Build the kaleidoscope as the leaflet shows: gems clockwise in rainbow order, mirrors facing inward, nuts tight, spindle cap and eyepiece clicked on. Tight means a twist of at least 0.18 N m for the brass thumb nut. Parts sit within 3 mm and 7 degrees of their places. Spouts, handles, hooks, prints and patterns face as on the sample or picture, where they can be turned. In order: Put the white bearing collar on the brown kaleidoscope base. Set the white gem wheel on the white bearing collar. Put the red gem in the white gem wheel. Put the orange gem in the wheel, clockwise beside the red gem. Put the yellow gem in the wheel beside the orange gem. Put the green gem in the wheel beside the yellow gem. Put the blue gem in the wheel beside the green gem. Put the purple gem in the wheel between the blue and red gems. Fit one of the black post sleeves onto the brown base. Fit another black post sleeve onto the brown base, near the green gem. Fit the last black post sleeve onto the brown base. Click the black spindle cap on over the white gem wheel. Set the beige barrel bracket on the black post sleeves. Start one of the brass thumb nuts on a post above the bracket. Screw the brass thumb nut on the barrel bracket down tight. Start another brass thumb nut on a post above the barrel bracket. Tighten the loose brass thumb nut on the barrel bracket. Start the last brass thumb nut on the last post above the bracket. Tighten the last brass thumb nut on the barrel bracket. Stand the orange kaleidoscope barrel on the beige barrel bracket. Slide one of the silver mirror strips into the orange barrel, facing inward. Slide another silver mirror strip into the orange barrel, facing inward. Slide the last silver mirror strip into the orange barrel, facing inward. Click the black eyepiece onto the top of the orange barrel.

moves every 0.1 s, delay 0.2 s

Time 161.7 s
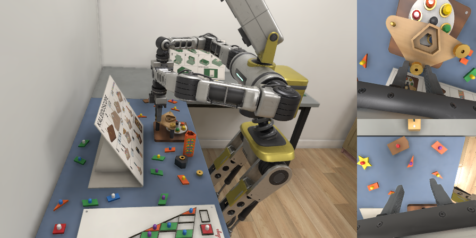C529 R486632577501600500594500534056e549580613 L487648511500600500534500406032e513578445

L500500500500446500500
L500500500500450500500
L500500500500468500500
hold
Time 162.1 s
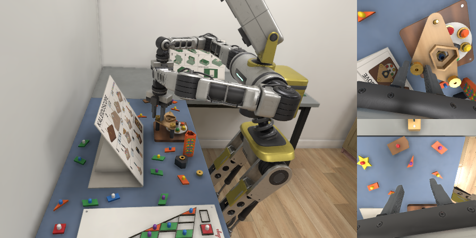C529 R486632577501600500594500534056e549580613 L487648511499600500591501458032e513577445

hold
L500500500500500500482
hold
hold
